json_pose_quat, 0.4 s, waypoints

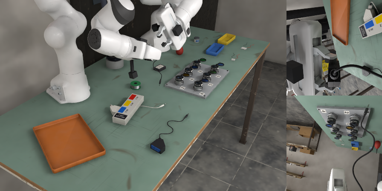R 417 -246 1128, 22 86 -46, -97 14 -20, 47. L 413 -150 1163, -6 -89 -45, 22 42 -88, 40. Camera 1097 -1202 1659, -51 68 -53, 80 60 0
{"right": {"position": [0.417, -0.246, 1.128], "rotation": [0.442, -0.597, 0.613, 0.269], "gripper": 0.047}, "left": {"position": [0.413, -0.150, 1.163], "rotation": [0.034, 0.111, 0.843, -0.525], "gripper": 0.040}}

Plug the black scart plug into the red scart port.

{"right": {"position": [0.412, -0.240, 1.127], "rotation": [0.441, -0.590, 0.618, 0.276], "gripper": 0.037}, "left": {"position": [0.411, -0.167, 1.155], "rotation": [0.034, 0.113, 0.841, -0.527]}}
